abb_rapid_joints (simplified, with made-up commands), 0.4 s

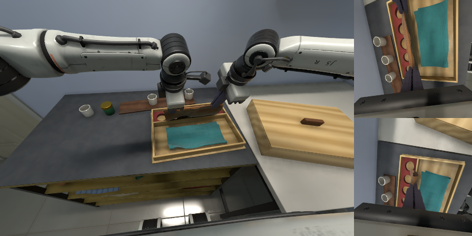R joints 108 51 -103 111 -94 73 -34, 514 -204 135, 34 8 -94, -94 -6 -34, 2. L joints 104 8 -97 92 83 -83 -2, 501 -21 135, 35 2 -94, -93 -6 -35, 2. Torso joints 284. Base. Camera 148 -7 472, 67 -6 -74, -9 -100 0
T_ROB_R: MoveAbsJ [107.8,51.0,-102.9,110.6,-94.0,72.8,-33.7], v10, fine, tool0;
T_ROB_R: g_MoveTo 2.1;
T_ROB_L: MoveAbsJ [104.2,8.4,-97.5,92.1,83.2,-83.1,-1.7], v10, fine, tool0;
T_ROB_L: g_MoveTo 2.1;
Set_torso [284.2];
Set_base [0.0,0.0,0.0];

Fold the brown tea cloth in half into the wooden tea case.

T_ROB_R: MoveAbsJ [107.3,57.5,-107.1,124.2,-100.3,70.6,-25.6], v200, fine, tool0;
T_ROB_R: g_MoveTo 3.1;
T_ROB_L: MoveAbsJ [102.3,8.1,-99.5,103.3,80.1,-83.1,10.3], v200, fine, tool0;
T_ROB_L: g_MoveTo 3.0;
Set_base [0.0,0.1,0.0];
